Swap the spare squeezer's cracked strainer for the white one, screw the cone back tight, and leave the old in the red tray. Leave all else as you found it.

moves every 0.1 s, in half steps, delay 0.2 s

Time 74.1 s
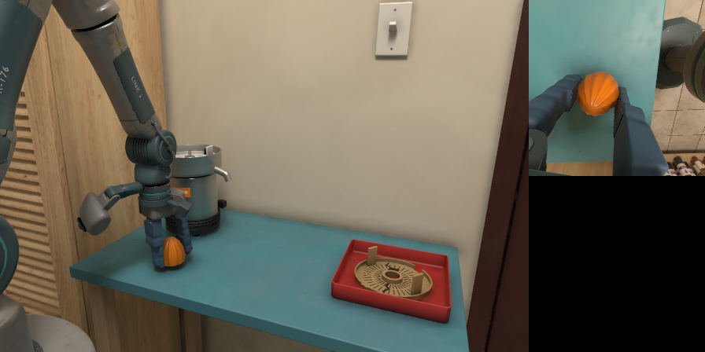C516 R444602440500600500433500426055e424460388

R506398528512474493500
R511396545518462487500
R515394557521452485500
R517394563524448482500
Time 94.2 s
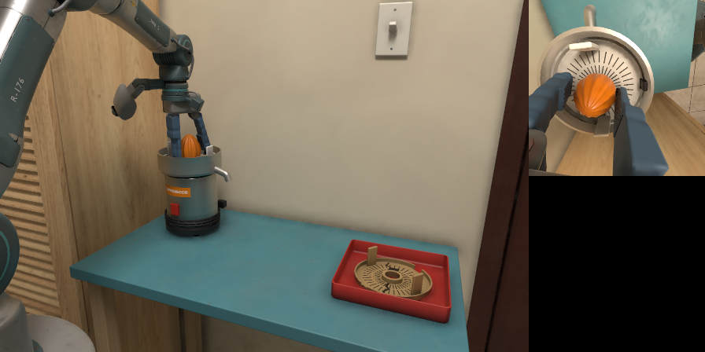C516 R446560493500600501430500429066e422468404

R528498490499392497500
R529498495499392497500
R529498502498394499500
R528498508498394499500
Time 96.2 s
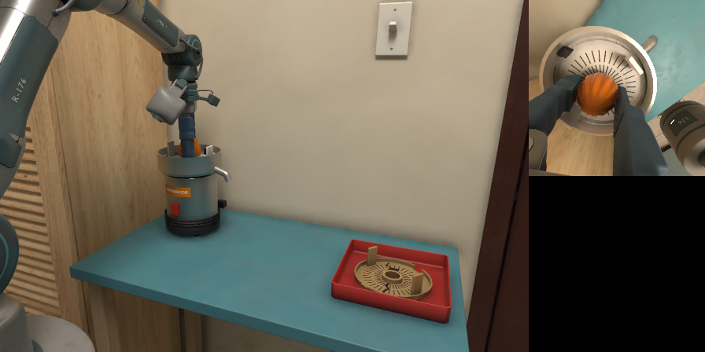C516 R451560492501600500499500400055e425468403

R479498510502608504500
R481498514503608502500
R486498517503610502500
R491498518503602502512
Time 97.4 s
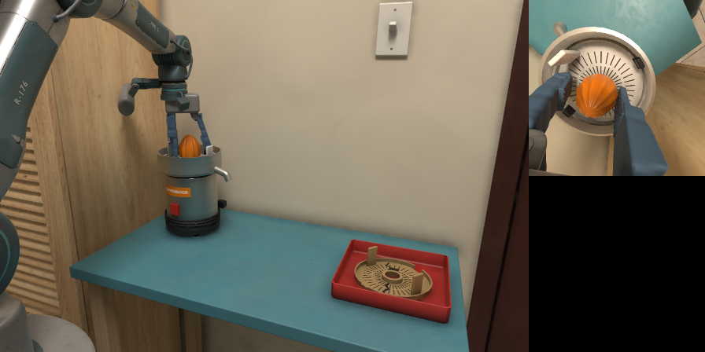C516 R444560497500600500402500482067e422470407

R514498471500396500500
R518496476500392500500
R522498481498392499500
R526498486498392499500
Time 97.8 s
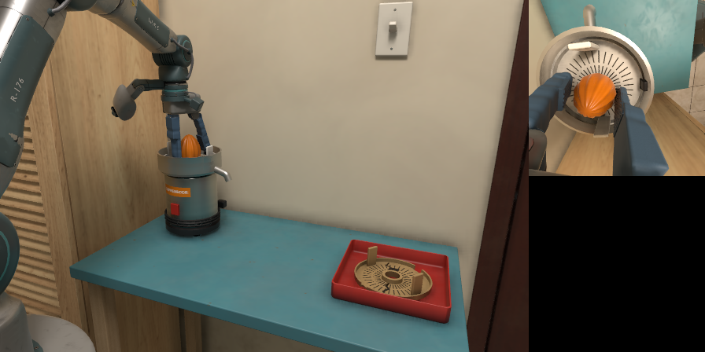C516 R447560492500600501437500422067e423468403

R528498490499392497500
R529498495499392497500
R529496502499392497500
R528498508498392499500
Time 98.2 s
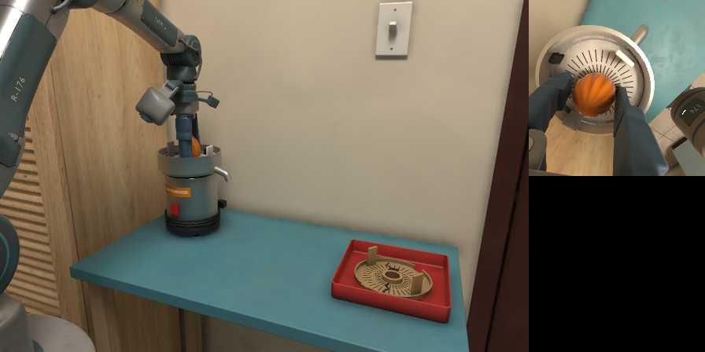C516 R452560490500600501502501400067e424468402

R525498513498394499500
R520498517501400498500
R509498513501436498500
R497498505
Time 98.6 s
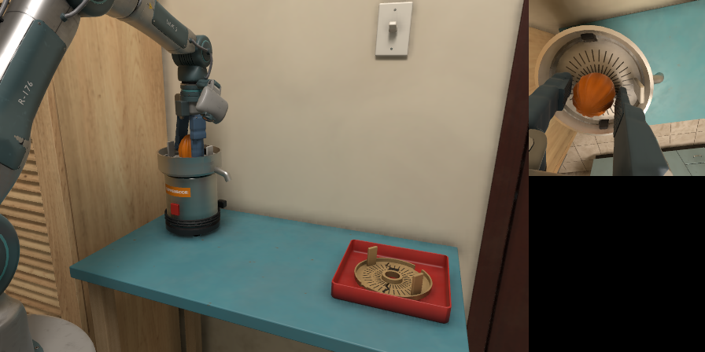C516 R458560494499600500578500438067e428471406

hold
hold
hold
R499496497500500500460
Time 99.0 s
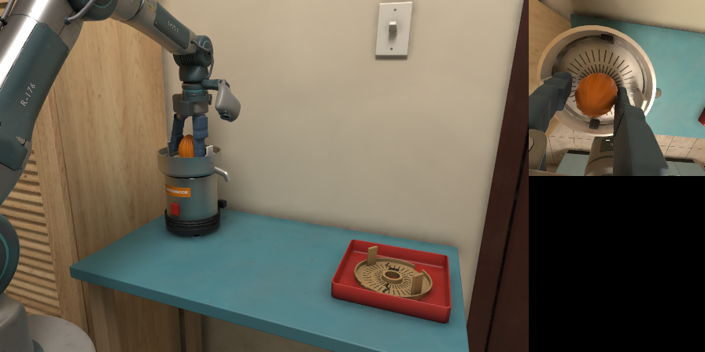C516 R458560494500600500584500446067e428471406

R499496497500500500460
R499496497500500500460
R501498498500500500460
R500498496500508500490
R495498490500544500490
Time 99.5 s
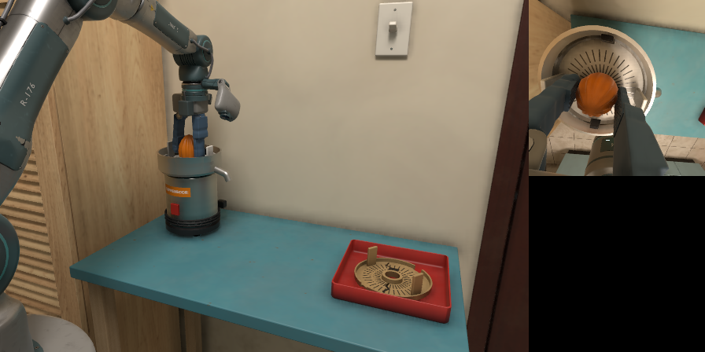C516 R457560494500600500584500446056e428471406

R486498484500584500490
R480498483500606500500
R477498488502608501500
R477498492501608503500
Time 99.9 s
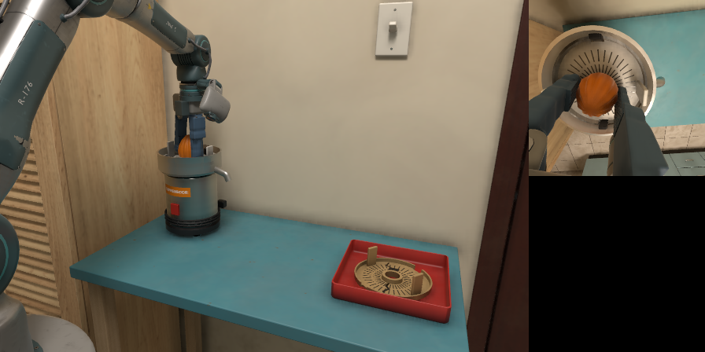C516 R456560493500600500564500423056e427470405

R476498497501608503500
R476498501501610503500
R477498507502610504500
R481498511503608502500
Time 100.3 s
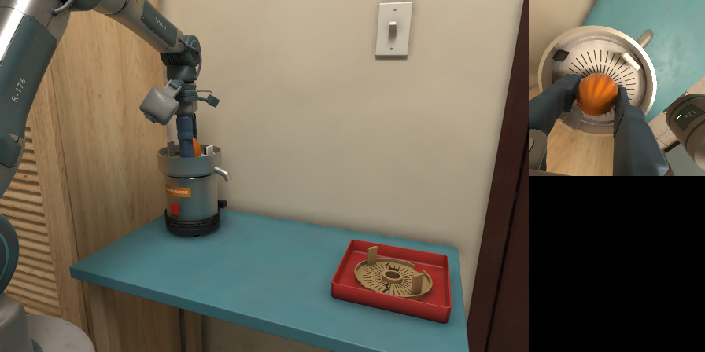C516 R451560491501600500489500401056e424468403

R483498515503608502500
R488498519503610502500
R491498518503602502510
R497498512503564499500
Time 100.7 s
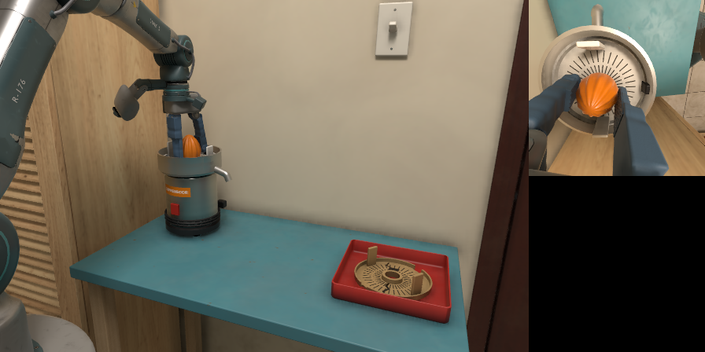C516 R446560494500600499421500438056e423469405

R499498502503524499500
hold
R502498497502500501500
R499498497
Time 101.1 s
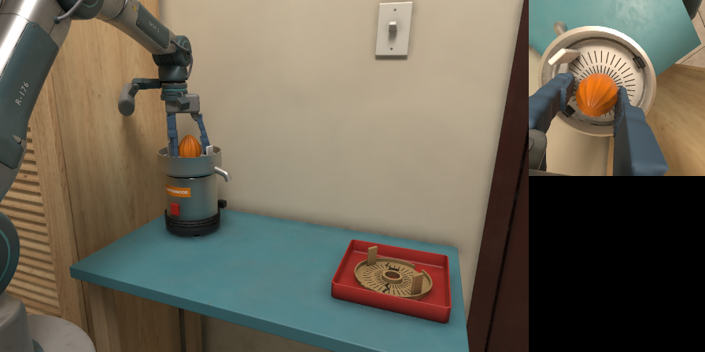C516 R444560497500600500402500482066e422471407

R496498495500494500500
R500498486500456500500
R505498477500414500500
R515498474500396500500
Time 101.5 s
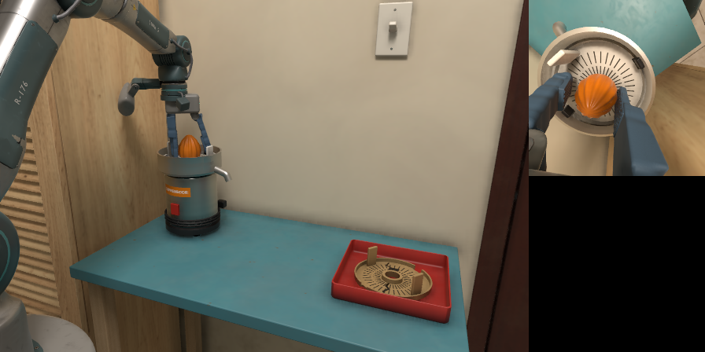C516 R444560496500600500403500477066e422470406

R518498476500392500500
R523498479498392499500
R526498486499392497500
R527498491499392497500
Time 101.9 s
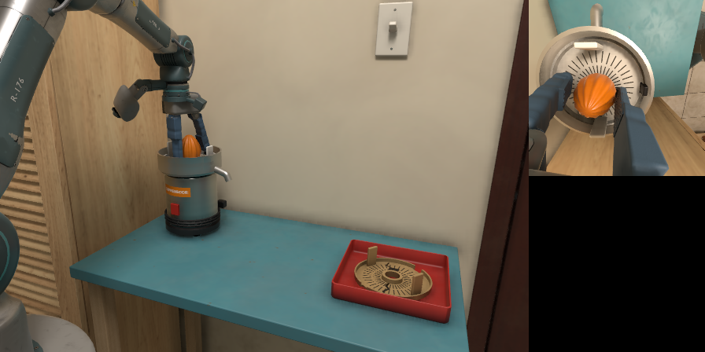C516 R447560492499600500437500422066e423468403

R529496495498392499500
R529496502498394499500
R528498508501394498500
R523500512501392498500
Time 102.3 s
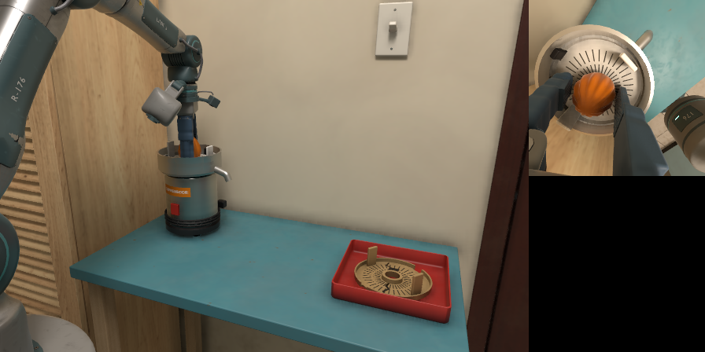C516 R453560490500600500512500401066e425468403

R521496516501400498500
R509498513499436497500
R498498506499476497460
R494496501501498498460
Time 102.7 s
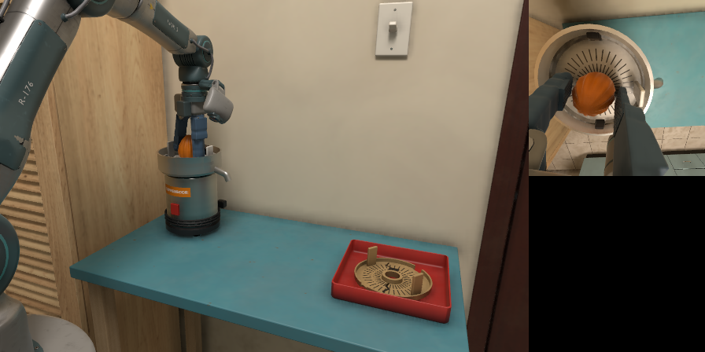C516 R458560493499600500578501438066e428471406

R497496498502502501460
R499498497500502500460
R502498497500500500490
R502498497500500500490
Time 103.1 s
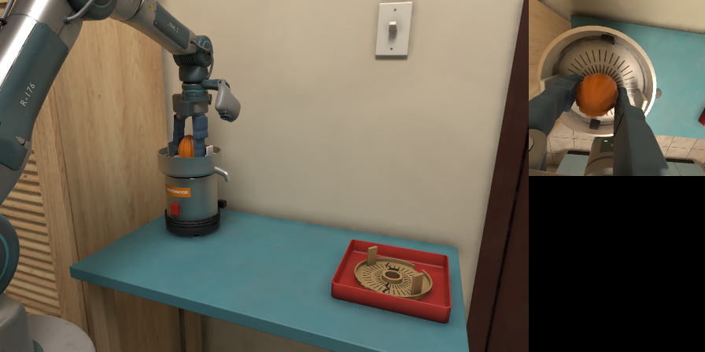C516 R457560495500600500584500446055e428471406

R502498494500508500490
R494498487500546500500
R487498482500586500500
R481498481500604500500
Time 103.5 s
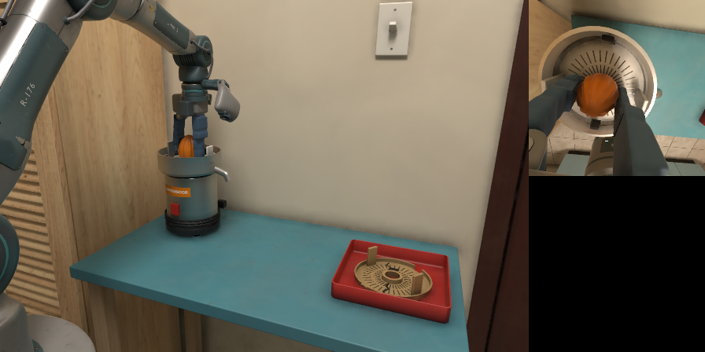C516 R457560495500600500583500445055e428471406

R478498486499608502500
R476498489501610503500
R475498494501610503500
R476498501501608503500
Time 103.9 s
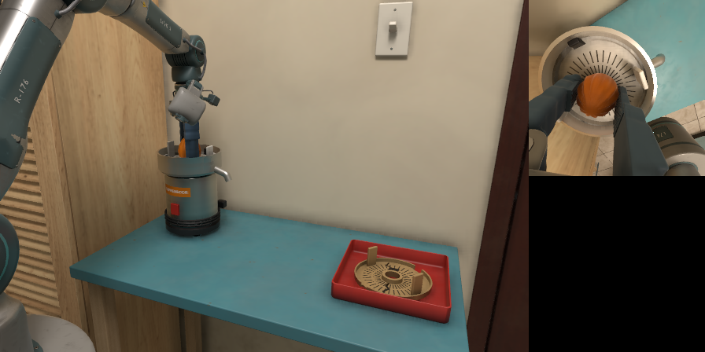C516 R453560492501600500529500404055e425469404

R478498505502608504500
R479498510503610502500
R481498514503610502500
R486498517503610502500
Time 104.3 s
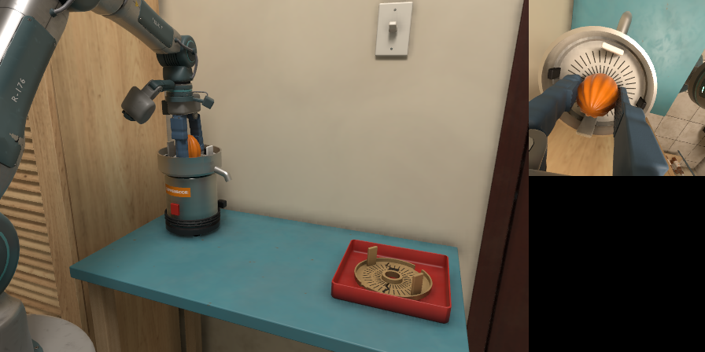C516 R448560492501600499452500412055e423469404

R491498518503602502512
R495498511503564502500
R499498502503524499500
hold
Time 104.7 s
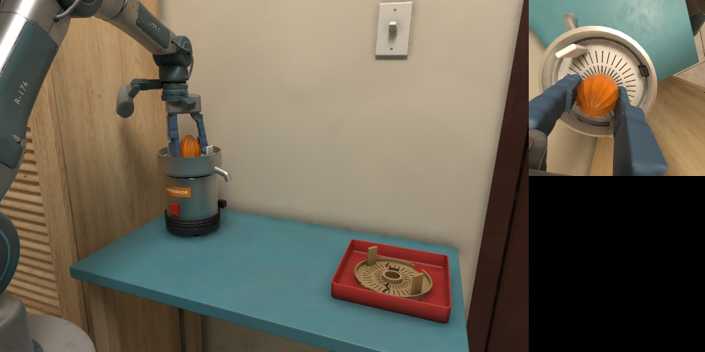C516 R445560496500600499404500472056e422471407

R501498498502500501500
R497498498
R496498495500492500500
R499498487500456500500
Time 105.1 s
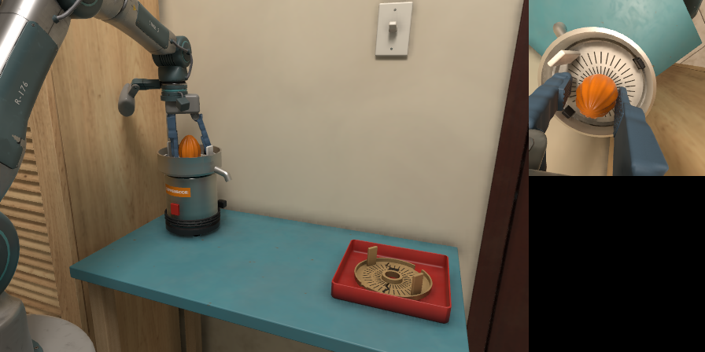C516 R445560497500600500402500482067e422470407

R505496477500416500500
R515496474500396500500
R519496474501392498500
R523498479498392499500
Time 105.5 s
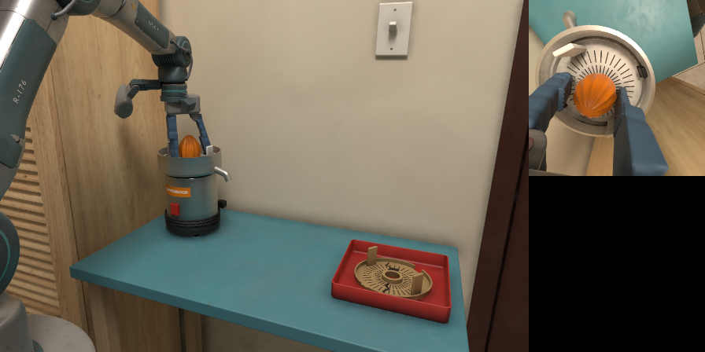C516 R445560495500600500412500453067e422469405

R526498486498392499500
R529500492498392499500
R529498495499392497500
R528496501501394498500
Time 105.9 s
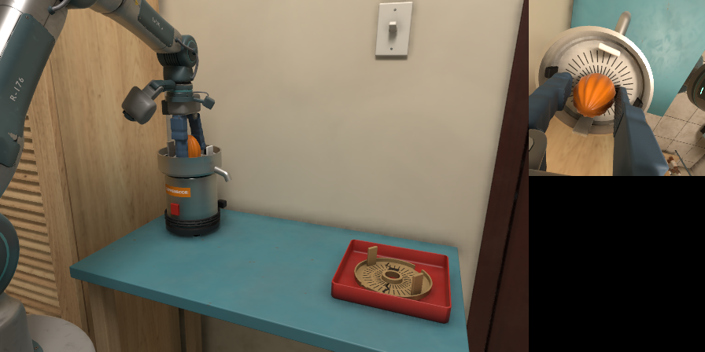C516 R449560491500600500472500404067e424468403

R526496507501394498500
R525498513499392497500
R521498516499400497500
R509498513498436499500
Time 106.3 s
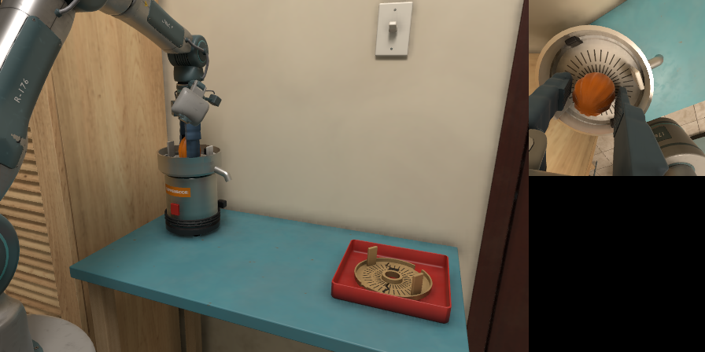C516 R456560491499600501549501413067e427469404

R498498506500476500460
R494496501501498498460
R497496498501502498460
R498498499500502500460
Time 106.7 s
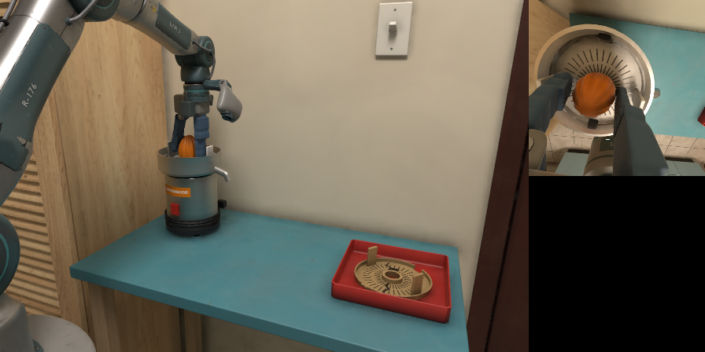C516 R458560494499600500585500447067e428472407

R502498497500500500490
R502498497500500500490
R502498497500502500490
hold
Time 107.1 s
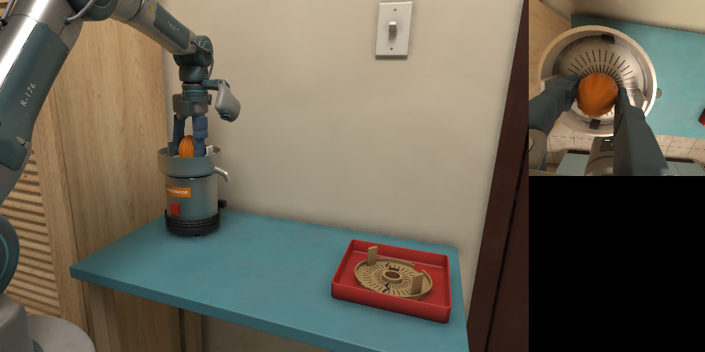C516 R457560495500600500584500446056e428471407

hold
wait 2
R495498490500542500500
R487498482500584500500
R482498484500602500500
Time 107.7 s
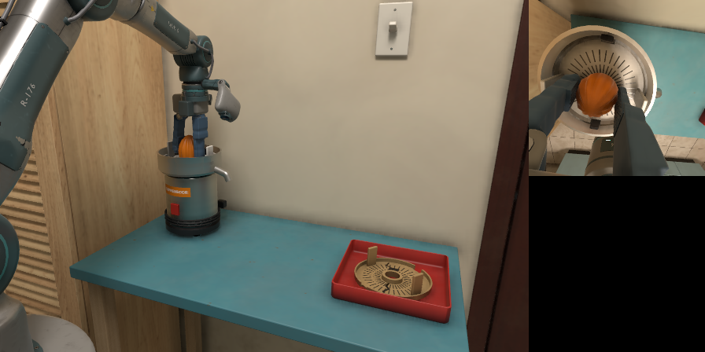C516 R457560494500600500583500444056e427471406

R480498487502602501500
R478498490501602503500
R477498495501602503500
R477498499501602503500
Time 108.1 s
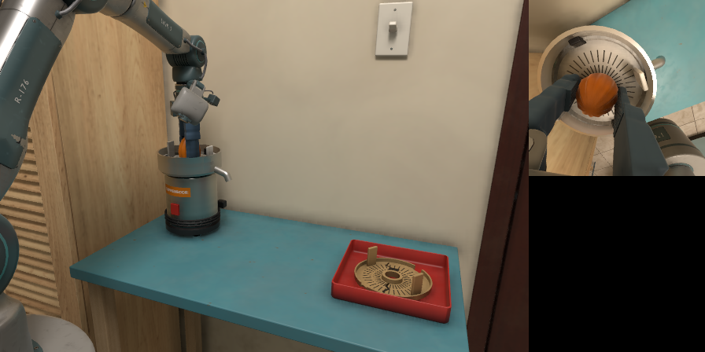C516 R454560492501600500533500406056e425469404

R478498505502602504500
R480498509503602502500
R484498511503600502500
R487498513502588501500
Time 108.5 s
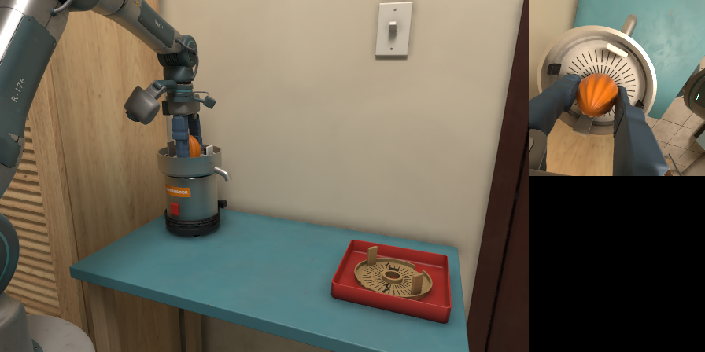C516 R449560492501600499460500408056e423468404

R491498511502574501500
R495498508502556501500
R498498506503538499500
R500498500503522499500
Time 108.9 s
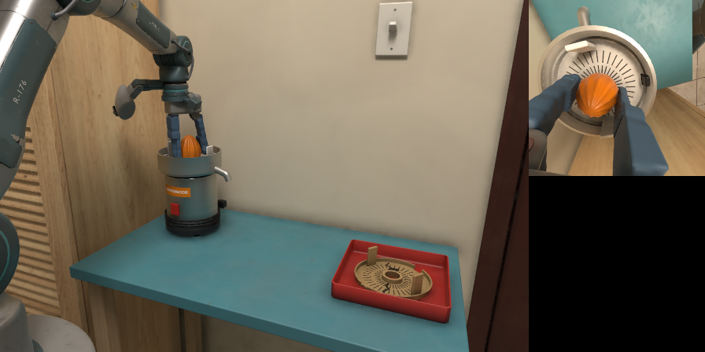C516 R445560495500600499413500450056e422470406

R501498498
hold
hold
hold
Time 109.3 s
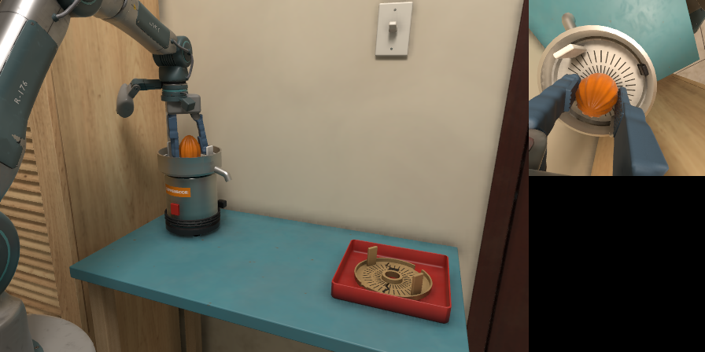C516 R445560496500600500406500466056e422470406

R500498500500520500500
R500498504500534500500
R501498503500528500500
hold
hold
